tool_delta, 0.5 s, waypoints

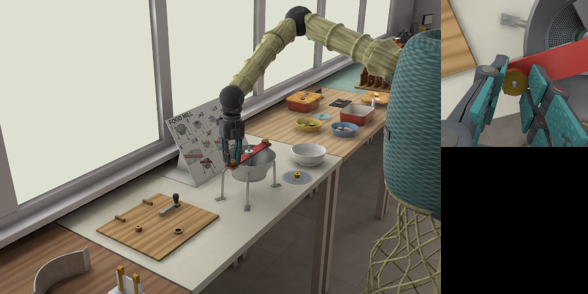R 29 719 1544, -1 100 0, 94 0 34, 25. Base. Camera 916, -1 40 92, 100 2 0

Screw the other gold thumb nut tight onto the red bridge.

R499501499500500575510 B500500500
